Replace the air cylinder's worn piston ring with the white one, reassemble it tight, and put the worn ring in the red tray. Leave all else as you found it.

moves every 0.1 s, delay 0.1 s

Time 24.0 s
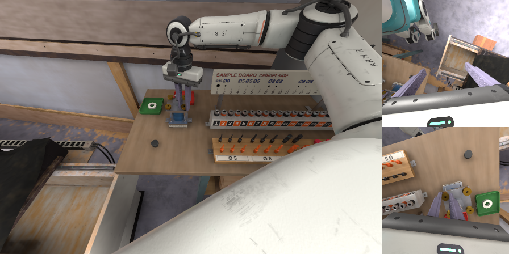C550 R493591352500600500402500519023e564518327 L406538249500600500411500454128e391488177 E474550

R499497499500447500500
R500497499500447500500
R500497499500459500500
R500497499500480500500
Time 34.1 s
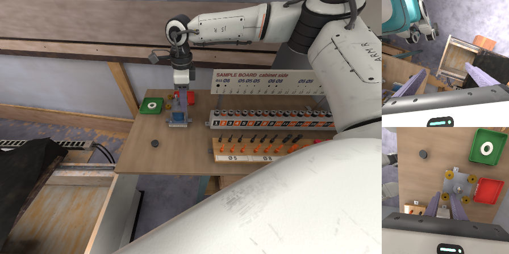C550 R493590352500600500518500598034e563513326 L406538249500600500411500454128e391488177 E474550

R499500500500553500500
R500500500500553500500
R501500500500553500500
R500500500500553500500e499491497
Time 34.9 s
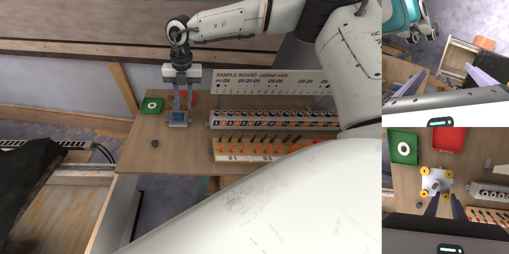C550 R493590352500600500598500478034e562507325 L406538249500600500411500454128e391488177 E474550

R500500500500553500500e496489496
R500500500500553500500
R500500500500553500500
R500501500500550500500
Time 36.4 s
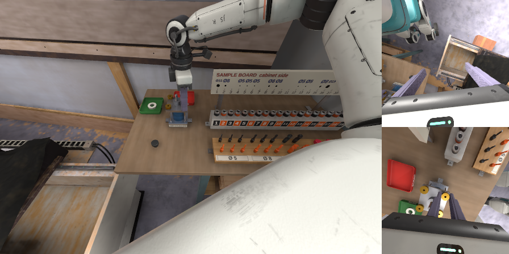C550 R493590352500600500517500401025e559502323 L406538249500600500411500454128e391488177 E474550

hold
R500500500500496500500
R500500500500478499500
R500500500500458499500
R500500500500448500500
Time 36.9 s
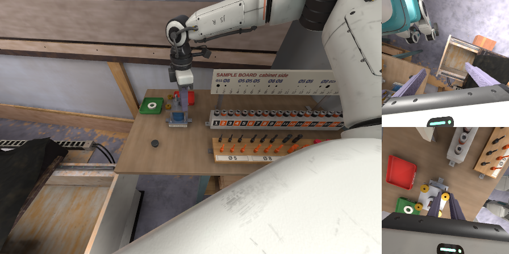C550 R493590352500600500539500408025e560504323 L406538249500600500411500454128e391488177 E474550

R500499500499447500500
R500499500499447500500
R500499500500447500500e503505502
R500499500500447500500
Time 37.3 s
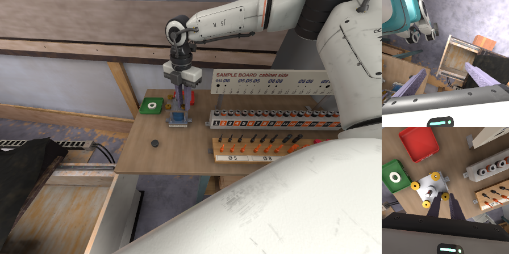C550 R493590351500600500593500464024e562507325 L406538249500600500411500454128e391488177 E474550

R500499500500447500500
R500499500500447500500
R499499500500446500500
R499499500500446500500e500504501
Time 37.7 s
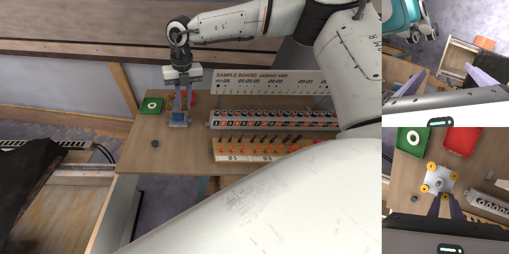C550 R493591351500600500591500542024e563511326 L406538249500600500411500454128e391488177 E474550

R499499500500447500500
R499499500500447500500
R499499500500447500500
R499498500500447500500
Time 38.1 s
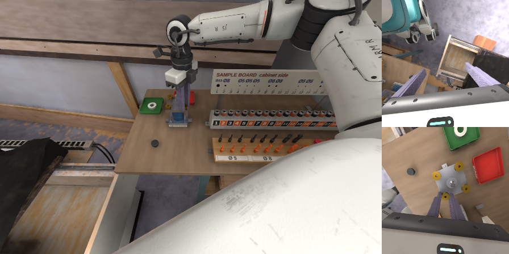C550 R493590351500600500533500595024e564513326 L406538249500600500411500454128e391488177 E474550

R499498500500447500500
R499498500500446500500e499502501
R499498500500446500500
R499498499500447500500
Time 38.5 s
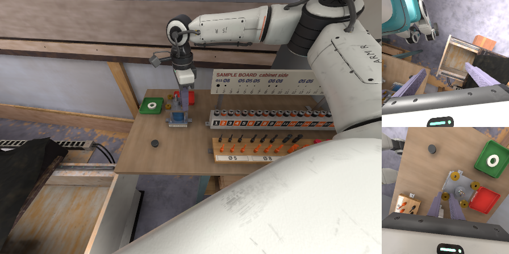C550 R493590352500600500454500589024e564516327 L406538249500600500411500454128e391488177 E474550

R499498499500447500500
R499498499500447500500
R499498499500447500500e500501500
R499498499500446500500
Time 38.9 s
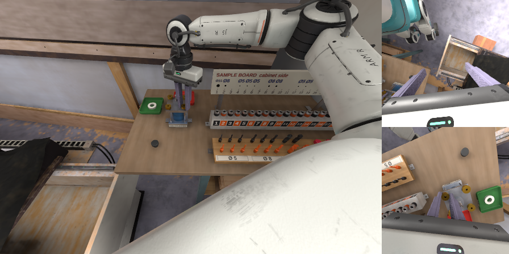C550 R493590352500600500404500529024e564518327 L406538249500600500411500454128e391488177 E474550

R499498499500446500500
R500497499500447500500
R500497499500451500500
R500497499500469500500
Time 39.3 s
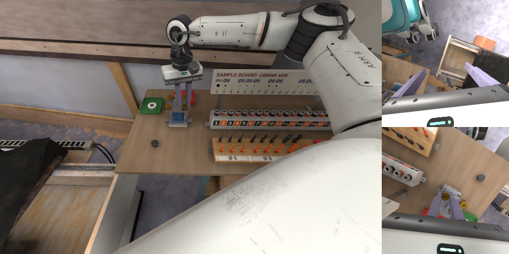C550 R493590352500600500413500452024e565520328 L406538249500600500411500454128e391488177 E474550

R500497499500489500500
hold
hold
R500497499500500500510
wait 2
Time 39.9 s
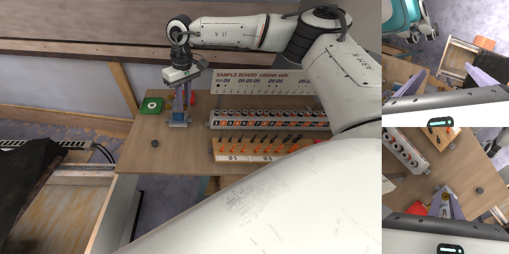C550 R493590352500600500423500436024e565520328 L406538249500600500411500454128e391488177 E474550

hold
hold
hold
R500502500500512499500
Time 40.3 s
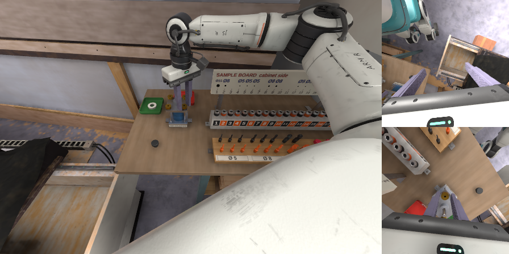C550 R493589352500600500423500436034e565520328 L406538249500600500411500454128e391488177 E474550

R500501500500533500500e499495499
R500500500500548500500
R501500500500553500500
R501501500500553500500
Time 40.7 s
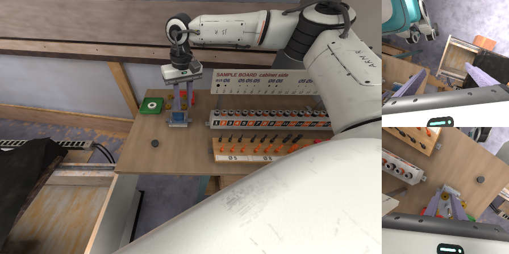C550 R493589352500600500401500484034e564518328 L406538249500600500411500454128e391488177 E474550

R500500500500553500500e499494499
R500500500500553500500
R499500500500553500500
R500500500500553500500
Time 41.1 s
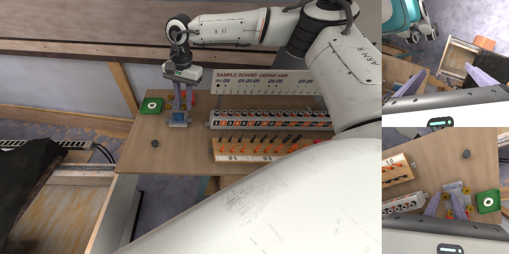C550 R493590352500600500420500560034e564516327 L406538249500600500411500454128e391488177 E474550

R500500500500554500500
R500500500501554501500e500492498
R500500500501553500500
R500500500500553500500
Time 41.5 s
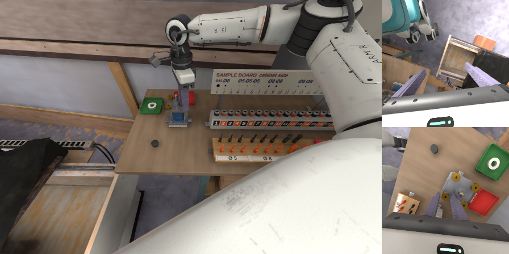C550 R493590352500600500488500599034e563513326 L406538249500600500411500454128e391488177 E474550

R500500500500553500500
R500500500500553500500
R500500500500553501500e499492498
R500501500500553500500
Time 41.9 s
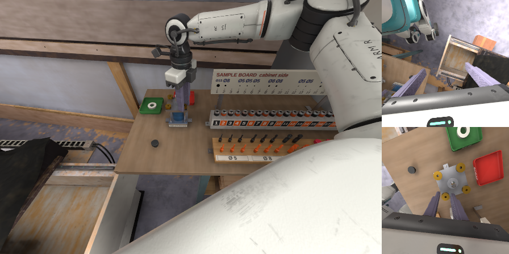C550 R493590351500600500563500577034e563511326 L406538249500600500411500454128e391488177 E474550

R500500500500553500500
R500500500500553500500
R500500500501553500500
R500500500501553500500e497491497
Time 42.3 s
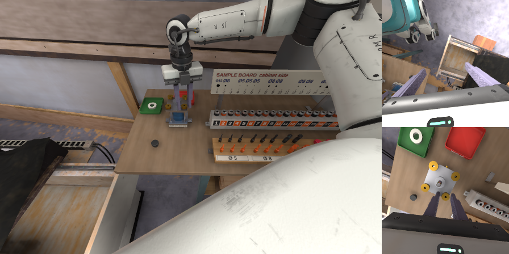C550 R493590352500600500600500508034e562509325 L406538249500600500411500454128e391488177 E474550

R500500500500553500500
R500500500500554500500
R500500500500554500500
R500500500500553500500e497490496
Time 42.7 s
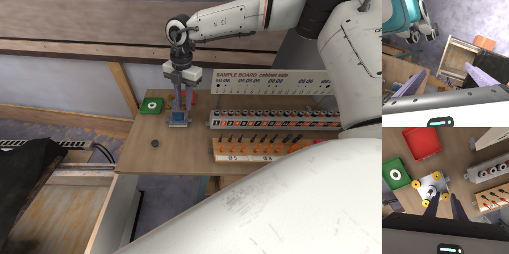C550 R493590351500600500575500433034e561505324 L406538249500600500411500454128e391488177 E474550

R500500500500553500500
R500500500500541500500
R500500500500520500500
hold
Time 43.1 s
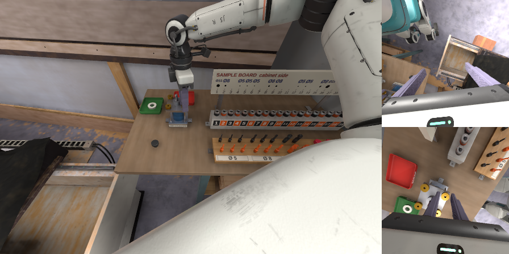C550 R493590352500600500517500402034e559502323 L406538249500600500411500454128e391488177 E474550

hold
R500500500500499500466
hold
hold
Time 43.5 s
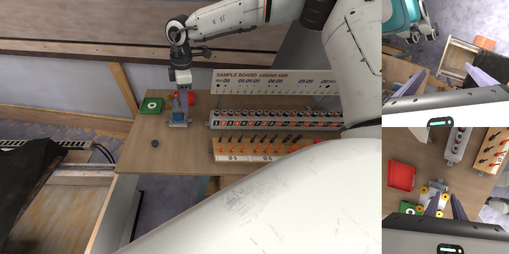C550 R493590352500600500517500401034e559502323 L406538249500600500411500454128e391488177 E474550

hold
hold
hold
R500500500500496500500
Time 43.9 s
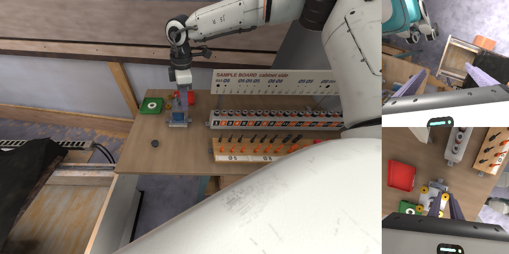C550 R493590352500600500517500401023e559502323 L406538249500600500411500454128e391488177 E474550

R500500500500478500500
R500500500500458500500
R500500500500449500500
R500500500500447500500
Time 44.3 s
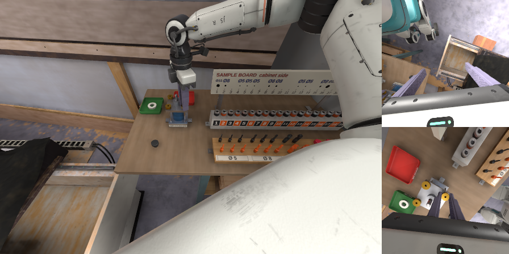C550 R493590352500600500556500417023e561505324 L406538249500600500411500454128e391488177 E474550

R500500500500447500500e502506502
R500500500500447500500
R500499500500447500500
R500499500500446500500
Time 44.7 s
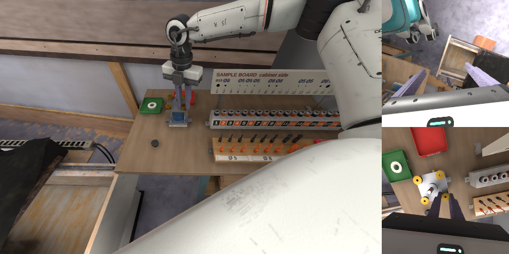C550 R493590352500600500598500483023e562508325 L406538249500600500411500454128e391488177 E474550

R500499500500446500500
R500499500500447499500e500505502
R499499500500447499500
R499499500500447500500
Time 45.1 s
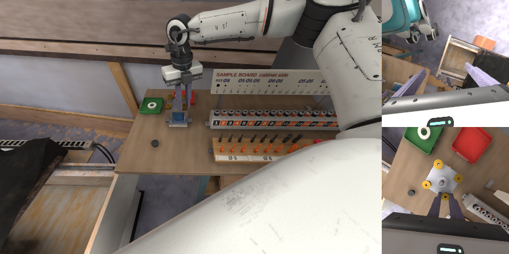C550 R493590351500600500581500559023e563511326 L406538249500600500411500454128e391488177 E474550

R499499500500447500500
R499499500500447500500e500503501
R499499500500446500500
R499499500500446500500
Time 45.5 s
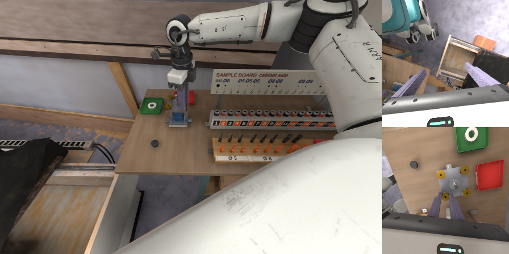C550 R493590352500600500513500599023e563514327 L406538249500600500411500454128e391488177 E474550

R499499500500447500500
R499498500500447500500
R499498500500447500500e500501500
R499498499500447500500
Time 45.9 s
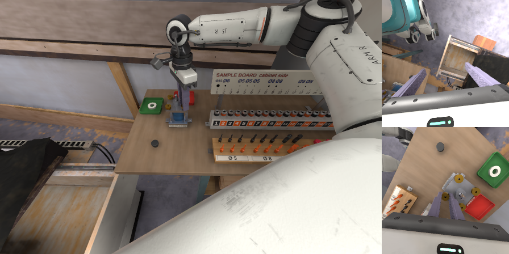C550 R493590352500600500438500578023e564516327 L406538249500600500411500454128e391488177 E474550

R499498499500446500500
R499498499500446500500
R499498499500447500500
R500498499500447500500
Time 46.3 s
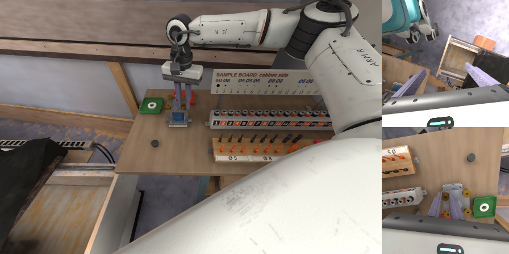C550 R493590352500600500400500509023e564518327 L406538249500600500411500454128e391488177 E474550

R500498499500447500500e498501501
R500498499500450500500
R500498499500469500500
R500498499500489499500
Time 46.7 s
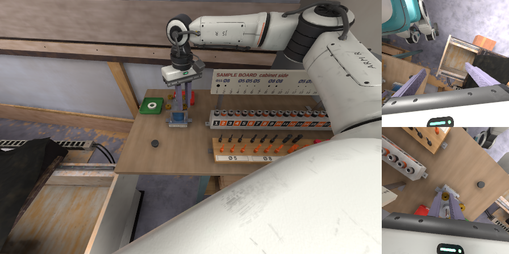C550 R493590352500600500420500439023e565520328 L406538249500600500411500454128e391488177 E474550

hold
R500498499500500500500
hold
R500498499500500500511
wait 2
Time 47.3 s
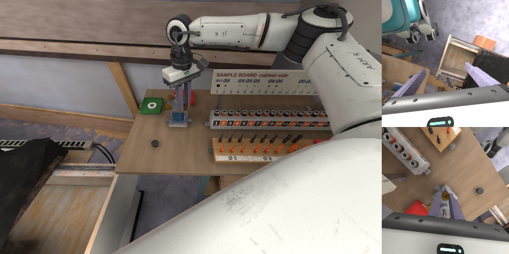C550 R493590351500600500423500436023e565520328 L406538249500600500411500454128e391488177 E474550

hold
R500500500500504500500
R500501501500523500500
R500501501500542500500
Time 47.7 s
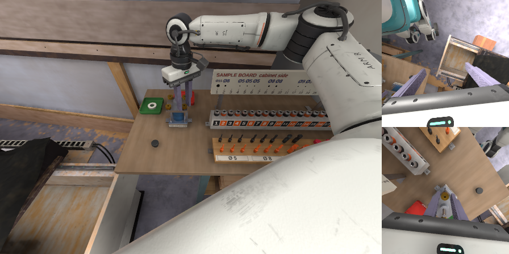C550 R493589351500600500419500442034e565519328 L406538249500600500411500454128e391488177 E474550

R500500500500551500500e498494499
R500500500500553500500
R501500500500553500500
R501500500500553500500
